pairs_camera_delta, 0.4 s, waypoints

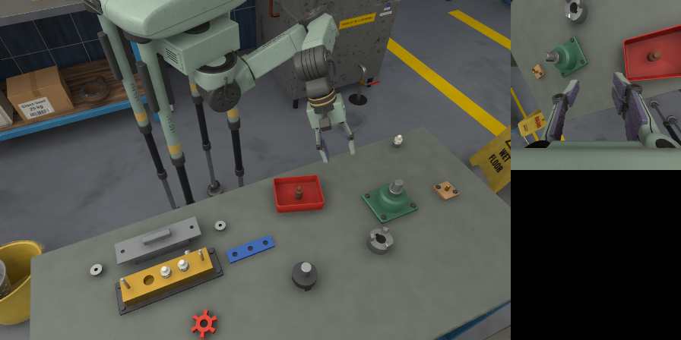R 217 -51 905, 36 76 53, -92 19 36, 56. Base. Camera 1670, -2 -64 -77

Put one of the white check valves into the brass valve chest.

position x=+134 y=-69 z=+52 rotation rx=-6.1 ry=-13.6 rz=-17.3
